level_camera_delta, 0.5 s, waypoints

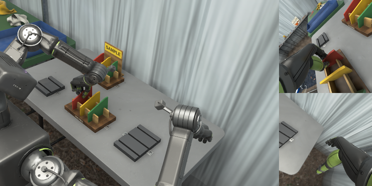R 239 702 677, 0 100 0, 66 0 75, 96, tips 15 -12 123, 21 106 124, 4 106 125, -13 107 122, -28 104 102. L -177 859 1102, -7 100 3, 73 7 -68, 0, tips 15 -38 124, 23 -54 126, 5 -54 125, -10 -43 56, -22 -42 51. Base. Camera 945, 6 60 80, 99 -11 0

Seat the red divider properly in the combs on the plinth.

R500500500 L501502502497500503499t505472487i497515494m500512493r500500500l500500500 B500500500
